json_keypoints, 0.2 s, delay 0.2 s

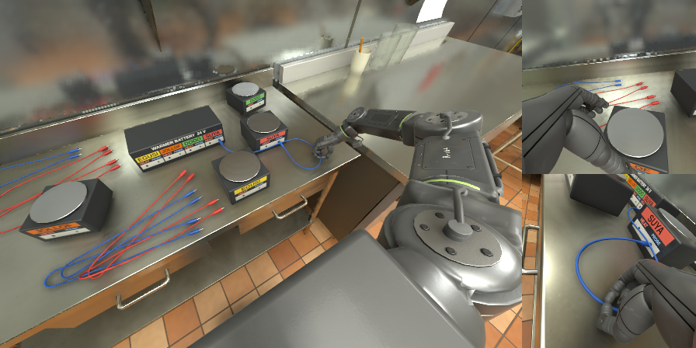R 451 -511 -2, -10 9 -99, 67 74 0, 0, tips 15 32 91, 16 43 92, 6 36 60, -8 33 53, -18 33 48. L 561 360 211, 20 -50 -84, -94 -34 -3, 81, tips 13 10 103, 18 -89 104, 3 -90 105, -11 -90 102, -24 -88 86. Base. Head -30 51. Camera 118 -39 555, 54 -32 -78, -51 -86 0
{"right": {"points": [463.2, -521.5, 116.5, 444.5, -518.0, -2.4, 457.9, -503.1, -2.4], "thumb": [14.6, 31.7, 90.6], "index": [15.9, 43.1, 92.0], "middle": [5.7, 36.3, 59.8], "ring": [-8.3, 33.5, 53.4], "little": [-17.8, 32.9, 48.0]}, "left": {"points": [536.1, 420.7, 312.0, 513.3, 343.3, 209.9, 608.0, 377.1, 212.7], "thumb": [12.7, 10.3, 103.3], "index": [17.7, -89.0, 104.3], "middle": [3.4, -89.5, 105.2], "ring": [-10.5, -90.1, 102.1], "little": [-23.7, -87.9, 85.7]}, "base": [0.0, 0.0, 0.000], "head": [-0.530, 0.894]}

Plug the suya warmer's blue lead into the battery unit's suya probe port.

{"right": {"points": [442.0, -513.2, 128.1, 423.2, -509.7, 9.2, 436.6, -494.8, 9.2], "thumb": [15.4, 39.7, 86.0], "index": [17.8, 34.5, 86.4], "middle": [5.7, 36.3, 55.6], "ring": [-8.2, 33.4, 50.4], "little": [-17.0, 32.9, 45.0]}, "left": {"points": [536.2, 420.5, 312.1, 513.3, 343.1, 210.1, 608.0, 376.9, 212.8]}, "base": [-0.1, 0.0, 0.000]}
